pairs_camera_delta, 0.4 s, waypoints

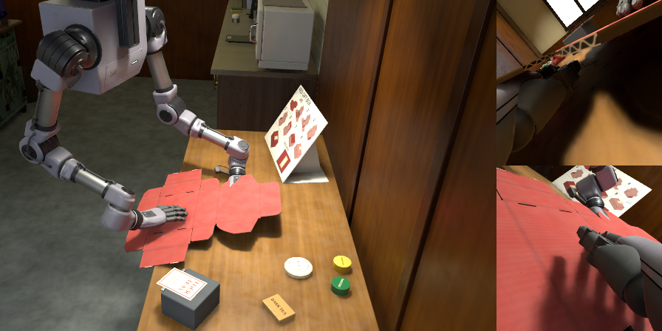R -303 226 1642, 20 69 69, 71 -59 38, 30, tips 56 104 74, 30 143 97, 5 153 102, -20 144 98, -44 122 85. L -63 173 1795, -5 100 5, -1 -6 100, 29, tips 55 -104 74, 30 -143 97, 5 -153 102, -20 -144 98, -44 -122 85. Base. Camera 1763, 5 -87 -49

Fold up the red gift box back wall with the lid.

R: position x=+3 y=+24 z=+14 rotation rx=+0.3 ry=+0.4 rz=+0.0 grip=-1 thumb thumb_x=+0 thumb_y=+0 thumb_z=+0 index index_x=+0 index_y=-1 index_z=+0 middle middle_x=+0 middle_y=+0 middle_z=+0 ring ring_x=+0 ring_y=+0 ring_z=+0 little little_x=+0 little_y=+1 little_z=+0 | L: position x=+0 y=+0 z=+0 rotation rx=+0.0 ry=+0.0 rz=+0.1 grip=-1 thumb thumb_x=+0 thumb_y=+0 thumb_z=+0 index index_x=+0 index_y=+0 index_z=+0 ring ring_x=+0 ring_y=+1 ring_z=+0 little little_x=+0 little_y=+0 little_z=+1 | base forward=+0 left=+0 turn_left=+0.0
